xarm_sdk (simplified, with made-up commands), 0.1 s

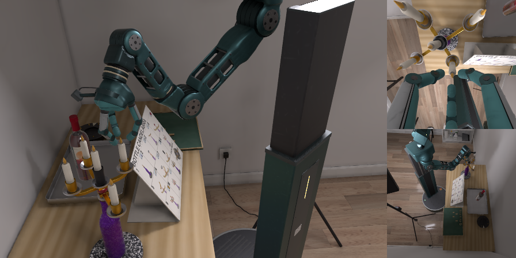R 149 492 441, 0 1 -100, 29 -96 -1, 32, tips 0 -25 153, 21 12 152, -20 12 152. Base. Camera -511 856 901, 61 -59 -52, -70 -71 -2
arm.set_servo_cartesian([149.3, 492.0, 440.6, -179.2, 0.0, 17.1])
arm.set_gripper_position(181)
arm.move_thumb(0.0, -24.6, 152.5)
arm.move_index(20.7, 11.9, 152.4)
arm.move_middle(-20.5, 11.8, 152.2)
base.move(0.0, 0.0, 0.0)

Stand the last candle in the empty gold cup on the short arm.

arm.set_servo_cartesian([125.8, 496.2, 460.7, -175.7, 0.5, 18.4])
arm.set_gripper_position(320)
arm.move_thumb(0.0, -37.0, 152.5)
arm.move_index(32.5, 18.6, 152.4)
arm.move_middle(-32.3, 18.5, 152.2)
base.move(0.0, -0.1, 0.0)
